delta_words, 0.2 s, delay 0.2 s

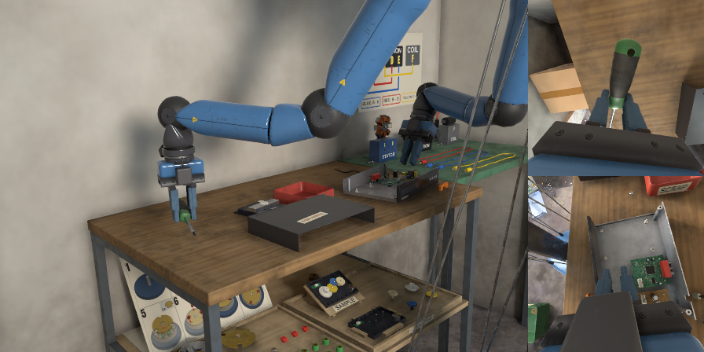R 418 338 1495, -38 82 -43, -75 0 67, 19. L -193 346 1082, 0 100 0, 94 0 34, 26. Base. Camera 427, -1 24 97, 100 4 0

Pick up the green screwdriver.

R up 2 L up 3 close 26 B500500500
